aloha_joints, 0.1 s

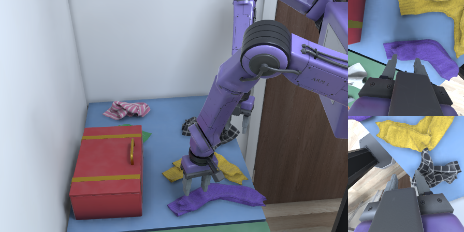R joints 121 18 36 125 -73 -46 28, 354 -106 119, 0 -1 -100, 96 -28 0, 48. L joints 118 3 17 102 -51 -22 0, 477 144 67, 10 -3 -99, -90 -43 -8, 48. Torso joints 826. Base. Camera 435 950 890, 10 -82 -57, -99 -11 -2
[2.061, 0.049, 0.305, 1.786, -0.882, -0.381, -0.004, 0.51, 2.108, 0.313, 0.627, 2.176, -1.268, -0.808, 0.488, 0.51, 0.826, 0.000, 0.000, 0.000]

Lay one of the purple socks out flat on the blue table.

[2.203, -0.182, 0.218, 1.996, -1.014, -0.131, 0.084, 0.51, 2.109, 0.314, 0.628, 2.177, -1.268, -0.808, 0.488, 0.51, 0.826, 0.000, 0.000, 0.001]
